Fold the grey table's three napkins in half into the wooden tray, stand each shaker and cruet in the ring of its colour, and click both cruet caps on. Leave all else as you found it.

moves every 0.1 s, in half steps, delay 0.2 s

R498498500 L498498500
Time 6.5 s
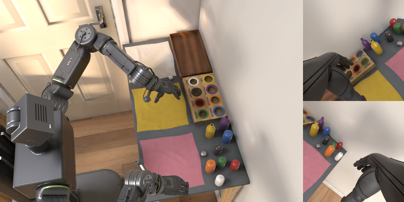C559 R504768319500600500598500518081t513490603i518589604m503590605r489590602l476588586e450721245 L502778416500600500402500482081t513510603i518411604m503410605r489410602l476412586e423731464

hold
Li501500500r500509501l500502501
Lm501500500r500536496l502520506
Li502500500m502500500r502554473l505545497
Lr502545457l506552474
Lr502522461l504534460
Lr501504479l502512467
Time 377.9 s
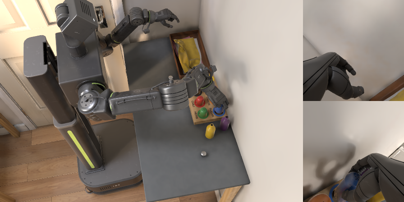C559 R564804425524597505562489422033t512512604i519557605m505559605r492536547l482535543e508722386 L514779530561579512423562485017t512481605i513439606m505464562r492466555l482467550e416812524

R498508498
R498510498
R498510498
R498512500
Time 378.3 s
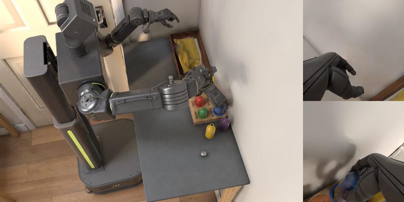C559 R564805424524597505562489422033t512512604i519557605m505559605r492536547l482535543e508723386 L514779530561579512423562485017t512481605i513439606m505464562r492466555l482467550e416812524

R498512500
R498512500
R498512498
R498512498
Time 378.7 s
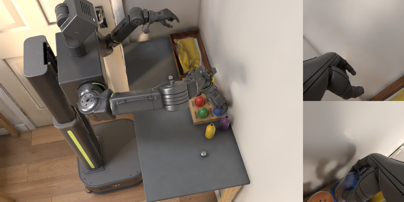C559 R565807424524597505562489422033t512512604i519557605m505559605r492536547l482535543e509725386 L514779530561579512423562485017t512481605i513439606m505464562r492466555l482467550e416812524

R498512498
R498512500
R498512500
R498512500
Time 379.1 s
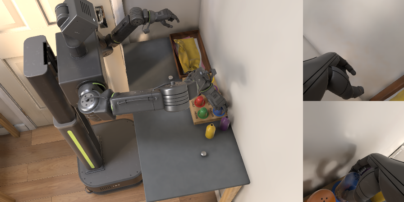C559 R565810424524597505562489422033t512512604i519557605m505559605r492536547l482535543e509726387 L514779530561579512423562485017t512481605i513439606m505464562r492466555l482467550e416812524

R498512498
R498510498
R498498498
hold
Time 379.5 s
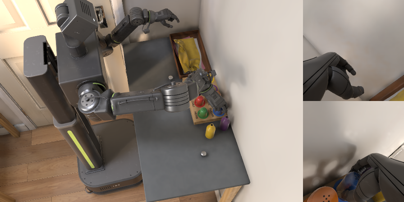C559 R565812425524597505562489422033t512512604i519557605m505559605r492536547l482535543e509728387 L514779530561579512423562485017t512481605i513439606m505464562r492466555l482467550e416812524

hold
hold
hold
hold
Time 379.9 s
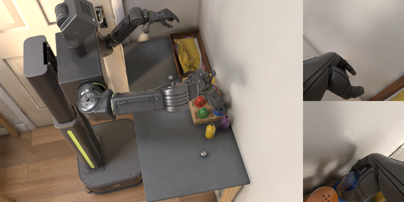C559 R565812424524597505562489422033t513512604i519557605m505559605r492536547l482535543e509728387 L514780530560579512423562485017t512481605i513439606m505464562r492466555l482467550e416812524

Ri499493498
Rt500507499i500497499m500496499
Rt500499500i500501500m500500501
Rm500501500
Rt500499500i500502500m500502500
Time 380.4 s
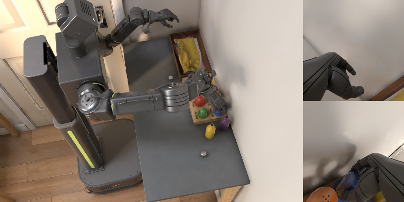C559 R565812424524597505562489422034t512512604i519557605m505559605r492536547l482535543e509728387 L514779530561579512423562485017t512481605i513439606m505464562r492466555l482467550e416812524

Rt500498500i500502500m500502499
Rt500497500i500503500m500503500
Rt500495500i500510500m500508500r500500502l500499501
Rt500498500r500498505l500498505
Rt500501500r500499503l500499503
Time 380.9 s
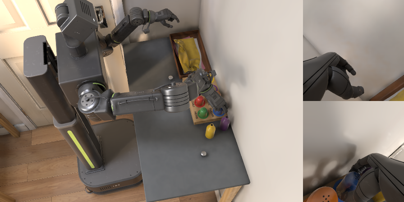C559 R565812424524597505562489422040t512509604i520560605m505562605r492536547l482535543e509728387 L514779530561579512423562485017t512481605i513439606m505464562r492466555l482467550e416812524

Rr500498505l500499502
R496500500r500499504l501499502
Rl501499503
R496500502
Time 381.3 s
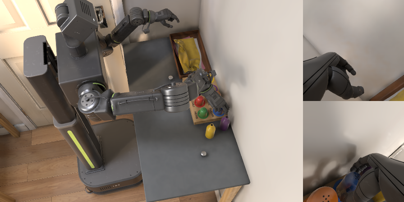C559 R565812424524597505562489422049t513508604i520569605m505569605r492535551l481533546e509728387 L514779530561579512423562485017t512481605i513439606m505464562r492466555l482467550e416812524

R496498502r500500501
Rl500500501
hold
hold
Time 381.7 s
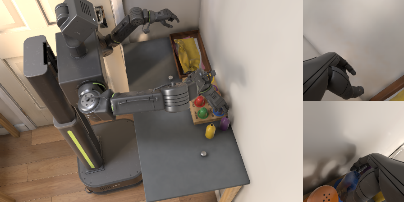C559 R564812425524597505562489422048t513508604i520569605m505569605r492534555l482532549e509728387 L514779530561579512423562485017t512481605i513439606m505464562r492466555l482467550e416812524

R498486500t500498500i500503500m500503500
R498474500
R498460500
R496450498
R494440496
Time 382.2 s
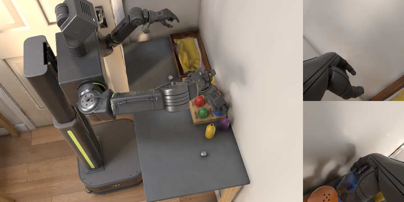C559 R564810425524597505562489422051t512507604i520571605m505571605r492534555l482532549e509727387 L514779530561579512423562485017t512481605i513439606m505464562r492466555l482467550e416812524

R491434489498498500500e487456481
R484436475496494502500e484454469
R477442458494490502500e479450456
R471452441492486503500
